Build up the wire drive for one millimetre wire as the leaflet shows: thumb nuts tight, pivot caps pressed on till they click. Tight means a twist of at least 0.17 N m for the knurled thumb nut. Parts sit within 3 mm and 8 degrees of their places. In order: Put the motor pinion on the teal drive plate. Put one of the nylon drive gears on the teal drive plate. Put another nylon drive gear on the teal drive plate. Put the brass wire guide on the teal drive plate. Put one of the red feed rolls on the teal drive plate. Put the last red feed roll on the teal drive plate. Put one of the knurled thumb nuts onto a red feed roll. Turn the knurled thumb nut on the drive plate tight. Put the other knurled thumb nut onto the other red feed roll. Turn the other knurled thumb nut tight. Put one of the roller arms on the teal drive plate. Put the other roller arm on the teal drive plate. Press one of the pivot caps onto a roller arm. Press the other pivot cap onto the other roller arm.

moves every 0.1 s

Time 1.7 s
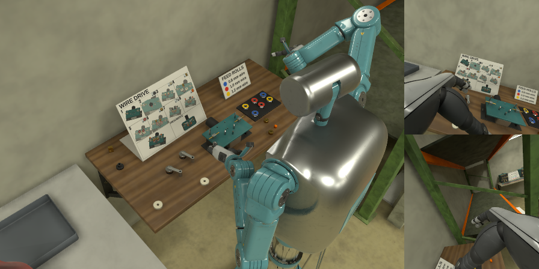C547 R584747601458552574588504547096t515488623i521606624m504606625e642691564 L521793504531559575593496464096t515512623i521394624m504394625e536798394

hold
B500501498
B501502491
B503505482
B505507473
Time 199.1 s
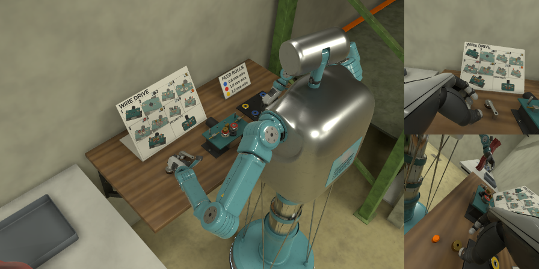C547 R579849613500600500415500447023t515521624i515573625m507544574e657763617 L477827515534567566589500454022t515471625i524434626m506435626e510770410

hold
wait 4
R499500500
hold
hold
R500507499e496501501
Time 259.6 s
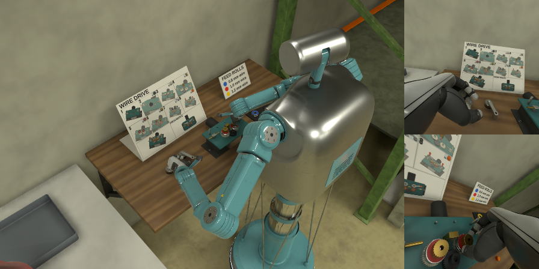C547 R535838584500600499511501599013t512528624i515565626m507545563e597789592 L477827515534567566589500454022t515471625i524434626m506435626e510770410

Rt500498500i500501500
Rt501494500i500505500m500500502
Rt502495500i500506499
Rt502497500m500498507
Ri500502500m499498508
Rt501500500m499499508
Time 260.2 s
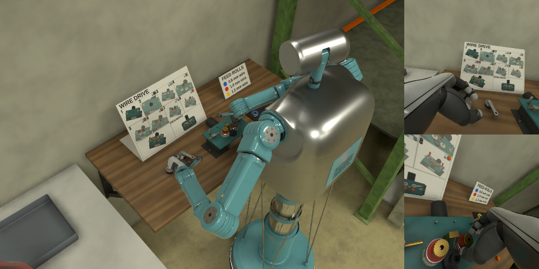C547 R535838584500600499511501599020t514523624i515571625m507543569e597789591 L477827515534567566589500454022t515471625i524434626m506435626e510770410

hold
hold
R500500501500489500500t501501501i500498500m500500502
R500500501500477500500t501508499i501491498m500500499e512491518
R500500500500465500500t501501500i500497499m500500501
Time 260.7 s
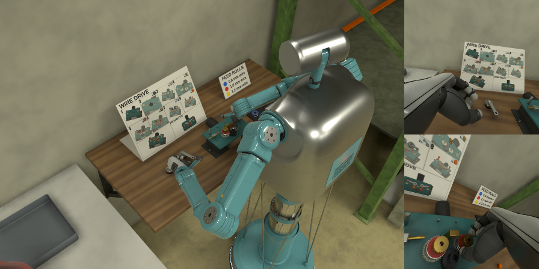C547 R535838585500600500495500600017t515524624i516569625m506543574e599787595 L477827515534567566589500454022t515471625i524434626m506435626e510770410

R500500500500458500500t501509498i501491498m500500499
R501500500500454500500t500497501i499504501m500500501e528481532
R501499500500453500500
R500500500499452500500i499505501
R500500500499455500500e525475525
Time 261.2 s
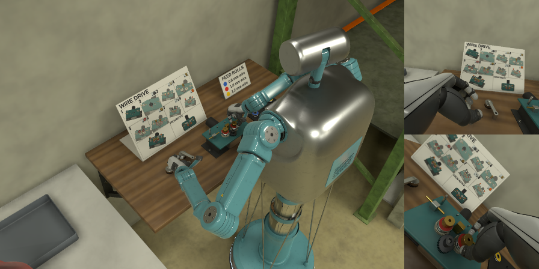C547 R535838584501600501430500572016t515525624i515568625m506543574e613778610 L477827515534567566589500454022t515471625i524434626m506435626e510769410

R500499500499472501500
R500499500499489501500
hold
hold
hold
Rt500507500i500495500
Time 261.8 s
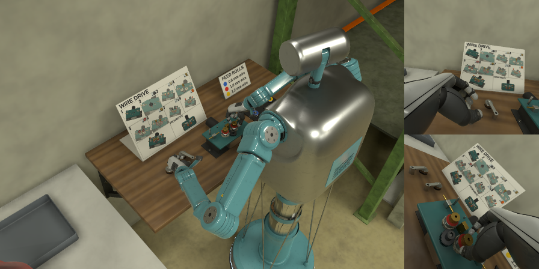C547 R535838584500600500410500544018t515524625i515570625m506543574e616773614 L477827515534567566589500454022t515471625i524434626m506435626e510769410

hold
R499500500i500495500
R499500500500501500500t500501500i500495500
R499500500500503500500t500507498i500495499
R500500500500507500500t502520493i503483494m500500498
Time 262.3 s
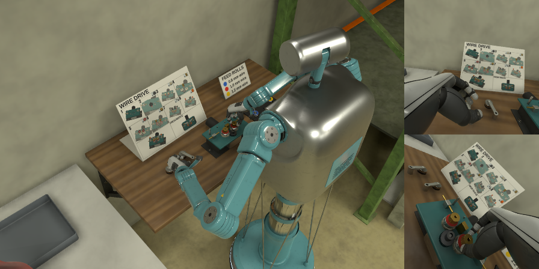C547 R535838584500600500411500546011t515528625i515564626m506543574e616773614 L477827515534567566589500454022t515471625i524434626m506435626e510770410

R500500500500516500500t503532487i505473488m500500497
R499499500500526500500t504534485i505470486m500500497
R499499500500531500500i505470486m500500497e482515484
R500499501500530500500m500500497
R500499501501519500500t510533486m500500497
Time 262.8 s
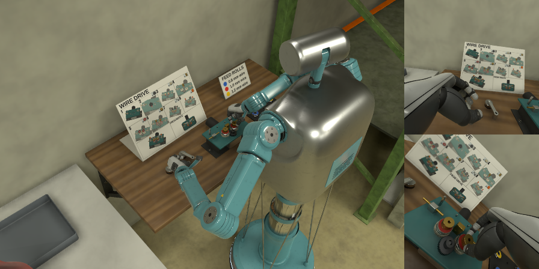C547 R534838584500600499438501578007t509531624i518563625m506543569e610780607 L477827515534567566589500454022t515471625i524434626m506435626e510769410

Rt512533486m500500497
hold
Rt515533486m500500497
hold
R501499501500503499500
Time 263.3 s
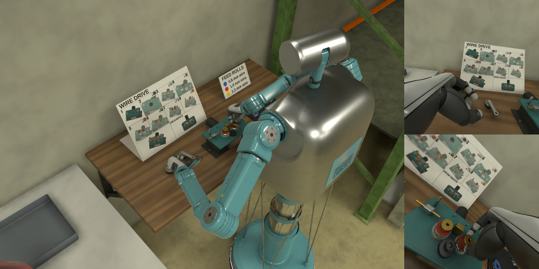C547 R534838584500600500443500582007t508531624i518562625m506543565e609781606 L477827515534567566589500454022t515471625i524434626m506435626e510769410

R501499501500509499500t516533485m500501498
R501499501500516500500
R498499499500522501500
R497499498500520500500e485506487
Rt515533485i504473487m500501499
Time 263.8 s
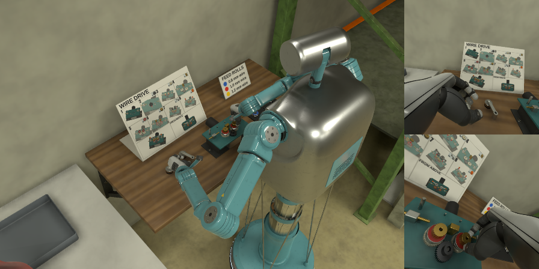C547 R536838585501600500468500595005t512533623i517561624m506544563e605785601 L478826515534567566589500454022t515471625i524434626m506435626e510769410

hold
R494499498500500501500
Ri505475489
R499500500500500500500
hold
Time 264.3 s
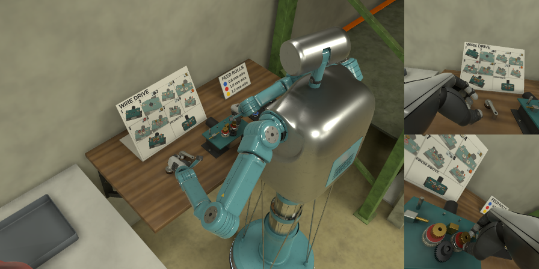C547 R537839585502600501471500596001t514536623i516558623m506545562e604785601 L478826515534567566589500454022t515471625i524434626m506435626e510769410

hold
Rt504526488i505477489
hold
Rt503524489i504479489
Rt505502499i502493497
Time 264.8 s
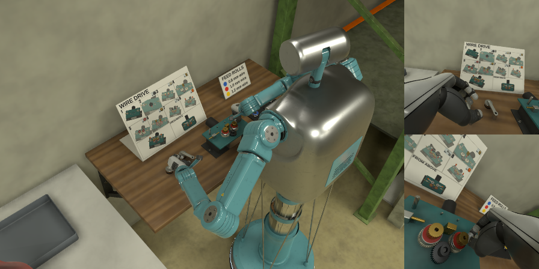C547 R537839587502600501471500596000t512550618i517553622m506545562e605785601 L477826515534567566589500454022t515471625i524434626m506435626e510769410

Rt504483505i500508502m500499504
Rt502478506i499512503m500499505
Rt502477505i499512503
Rt503479505i499509502
Rt505474506i499508501m500500502
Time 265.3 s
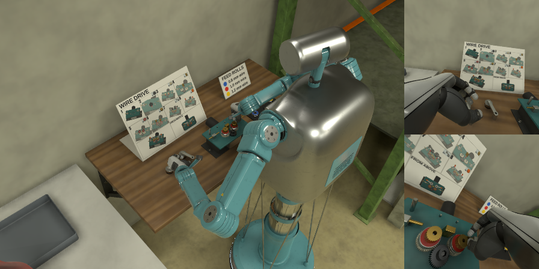C547 R537838588502600501472499596000t510544618i516567626m506544567e605784601 L477827515534567566589500454022t515471625i524434626m506435626e510769410

Rt506471507m500500502
Rt508468507m500500502
Rt510465507m500500502
Rt512462506m500500502
R498503487t513461505m500500502
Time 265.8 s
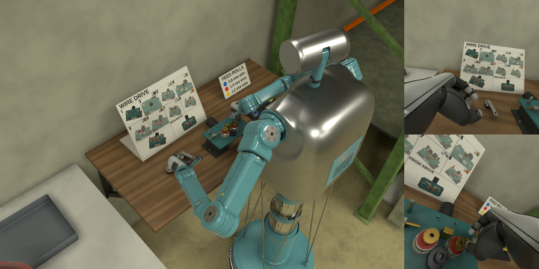C547 R536838589501600502472499596006t511537621i516571626m506544570e605784602 L478827515534567566589500454022t515471625i524434626m506435626e510769410

Rt514461504m500500502
Rt515461502m500500502
Rt516461502i499499500m500500502
Rt517460501m500500502
Rt517459500m500500502
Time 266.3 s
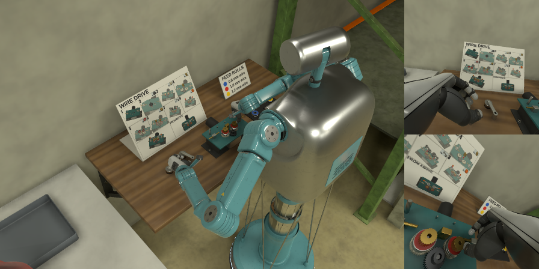C547 R537837589502600502472498596009t513533622i515571626m506544573e605784602 L478826516534567566589500454022t515471625i524434626m506435626e510769410

Rt518458500i500499499
Rt518457499
Rt514457499
Rt513458499
Rt511479498
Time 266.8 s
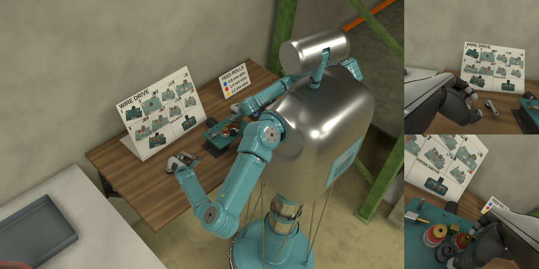C547 R536838585501600500470500595046t525496624i515570625m506544574e604785601 L477827515534567566589500454022t515471625i524434626m506435626e510770410

Rt494519501
Rt491529502
R501501502t492525501
R501500502499499501500t494514499
hold
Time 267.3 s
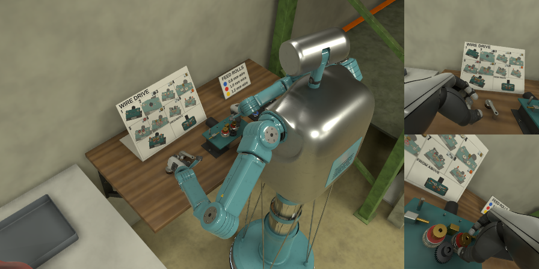C547 R536839586501600500470501595020t517522625i515570625m506544574e605785601 L477827515534567566589500454022t515471625i524434626m506435626e510769410

R501500502500500501500
hold
hold
R500500499
R499500499500495500500
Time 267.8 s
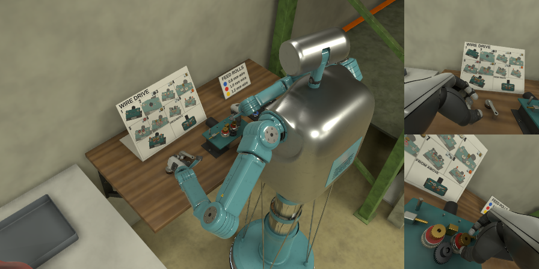C547 R536839586500600500470500595019t515523624i515570625m506544574e605785601 L477827515534567566589500454022t515471625i524434626m506435626e510769410

R496499498500485500500t500506499i501493499m500500499
R495499499500474500500t499500500i500499500m500499500
R497499500500465500500t500508499i501492499m500500498e519482522
R500500500499460500500t500499501i499503501m500500501
R501500500499458500500
